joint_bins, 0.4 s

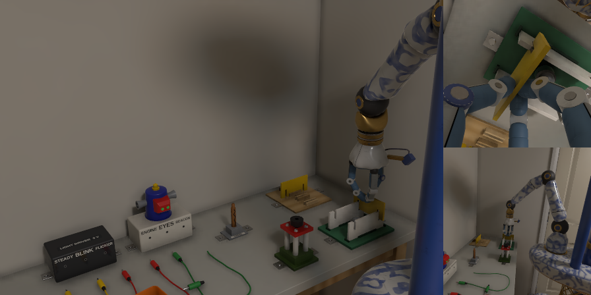R joints 8 17 14 120 -9 42 -103, 446 16 82, 3 -3 -100, -42 91 -5, 1, tips 0 -10 146, 5 5 145, -5 5 145. Torso joints 472. Camera -577 492 639, 93 -11 -36, -13 -99 -4

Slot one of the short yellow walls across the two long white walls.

127 132 127 130 126 122 130 28 128 128 128 128 128 128 128 128 128 128
